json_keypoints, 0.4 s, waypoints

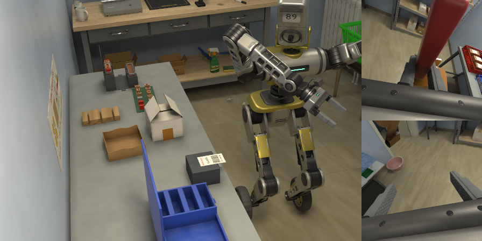R 532 -18 230, 63 62 -47, 70 -72 -1, 104. L 634 206 399, 88 -11 -46, -3 -98 19, 22. Base. Camera 1809 -794 1096, -85 12 -52, 18 98 -6
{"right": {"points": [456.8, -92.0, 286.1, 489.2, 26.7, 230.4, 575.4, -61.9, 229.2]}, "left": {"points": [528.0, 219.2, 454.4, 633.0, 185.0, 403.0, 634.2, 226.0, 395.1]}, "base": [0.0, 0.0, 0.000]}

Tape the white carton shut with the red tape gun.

{"right": {"points": [456.5, -92.1, 286.5, 488.9, 26.6, 230.9, 575.2, -62.0, 229.7]}, "left": {"points": [527.6, 218.6, 455.3, 632.9, 189.8, 403.2, 633.7, 219.6, 397.3]}, "base": [0.3, 0.0, -0.067]}
